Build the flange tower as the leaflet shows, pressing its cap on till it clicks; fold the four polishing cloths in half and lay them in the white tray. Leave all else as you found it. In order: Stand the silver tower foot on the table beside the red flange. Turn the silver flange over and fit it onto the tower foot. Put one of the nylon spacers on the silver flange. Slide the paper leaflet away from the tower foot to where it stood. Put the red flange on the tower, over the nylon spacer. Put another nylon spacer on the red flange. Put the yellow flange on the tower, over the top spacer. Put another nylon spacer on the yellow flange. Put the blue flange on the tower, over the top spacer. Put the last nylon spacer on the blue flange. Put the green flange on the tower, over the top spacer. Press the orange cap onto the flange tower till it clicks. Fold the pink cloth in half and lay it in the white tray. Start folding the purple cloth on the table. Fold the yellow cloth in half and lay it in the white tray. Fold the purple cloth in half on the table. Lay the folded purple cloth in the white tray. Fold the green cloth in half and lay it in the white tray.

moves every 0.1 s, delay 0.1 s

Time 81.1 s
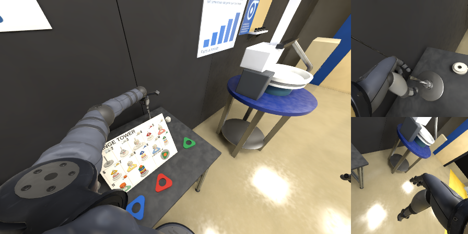C542 R615586269500600500551500586096t515488623i521606624m504606625r487607622l472604602e626567176 L446640438500600500519500402032t515486625i515422626m506456574r490460566l479461559e427576338 E530542

L500508500t500491500i500506500
L500507500t500492500i500506500
L500506500t500496500i500506500
L500504500t500498499i500505499
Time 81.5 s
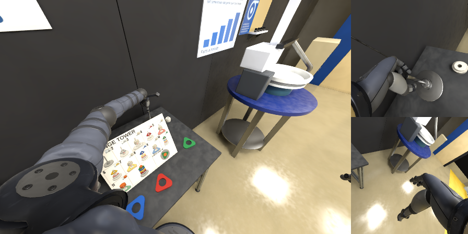C542 R615586269500600500551500586096t515488623i521606624m504606625r487607622l472604602e626567176 L446644438500600500519500402018t515476625i515429626m506456574r490460566l479461559e429578338 E530542

Lt500488496i501515496m500500498r500500498l500500499
Lt500496499i500505499m500500499r500500499l500501500
Lt501490498i501510498m500500498r500500498l500500498
Lt500506502i499493502m500500501r500500501l500500501
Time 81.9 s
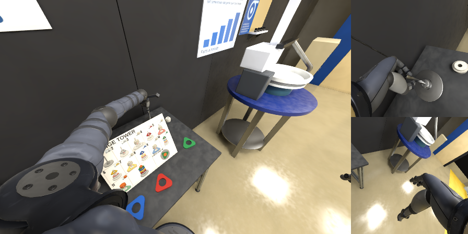C542 R615586269500600500551500586096t515488623i521606624m504606625r487607622l472604602e626567176 L446645438500600500519500402004t515467622i516441623m506456573r490460565l479461559e429578338 E530542

hold
Li499492502
Li500497501
Li500499500
